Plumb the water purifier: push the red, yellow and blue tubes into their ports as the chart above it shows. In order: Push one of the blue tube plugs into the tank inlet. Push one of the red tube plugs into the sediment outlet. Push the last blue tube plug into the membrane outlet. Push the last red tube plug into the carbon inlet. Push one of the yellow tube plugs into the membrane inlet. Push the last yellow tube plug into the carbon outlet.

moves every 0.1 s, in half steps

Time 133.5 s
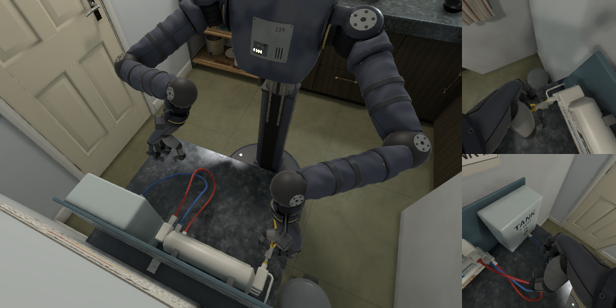C556 R449649346518591462405526516020t517522606i517571608m506544574r490540566l478540559e414620417 L517664286444582488420450533003t518466606i519443608m506454562r490456555l478458550e596619332

L495500484
L495500488
L495498488
L495498490
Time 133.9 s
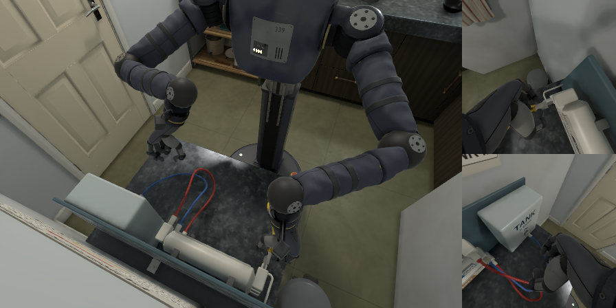C556 R449649346518591462405526516020t517522606i517571608m506544574r490540566l478540559e414620417 L516664283445582488419451532003t518466606i519443608m506454562r490456555l478458550e593619332

L495500490502496500500
L495500492504492498500
L497500492504492498500t502485491i504518488m500501501r500500501
L495500490504494500500t503482489i504520485
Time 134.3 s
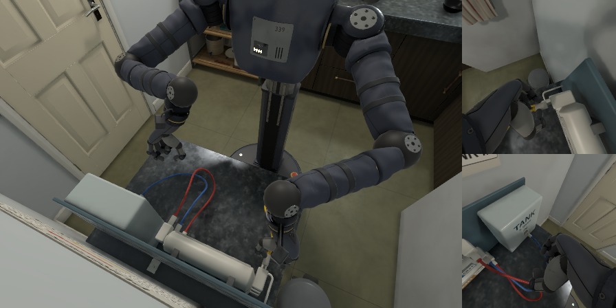C556 R449648346518591462405526516020t517522606i517571608m506544574r490540566l478540559e414620417 L515664282446583487417451528002t516466606i519443608m506454562r490456555l478458550e590618331

L497500490504496500500t504479487i505522483
Lt505476484i506524480
L500502496t505474481i506526478
Lt506473480i507527477
